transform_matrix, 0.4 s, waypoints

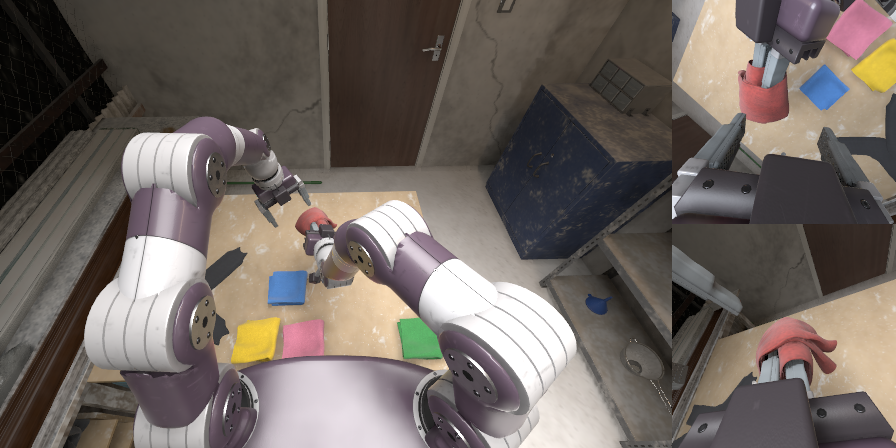R 518 56 1134, 88 26 -40, 15 -94 -29, 10. L 520 123 1199, 7 -23 -97, -52 82 -23, 94. Base. Head 0 52. Camera 18 1 1783, 62 0 -79, 0 -100 0
right matrix: 0.456 0.146 0.878 0.518 -0.199 -0.945 0.260 0.056 0.867 -0.293 -0.402 1.134; gripper: 0.010
left matrix: -0.849 -0.524 0.072 0.520 -0.526 0.820 -0.226 0.123 0.059 -0.230 -0.972 1.199; gripper: 0.094
base: 0.000 0.000 0.000
head: -0.001 0.906

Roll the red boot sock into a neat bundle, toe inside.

right matrix: 0.455 0.147 0.878 0.518 -0.199 -0.945 0.261 0.057 0.868 -0.293 -0.401 1.134; gripper: 0.000
left matrix: -0.918 -0.390 0.068 0.544 -0.396 0.910 -0.126 0.082 -0.013 -0.143 -0.990 1.184
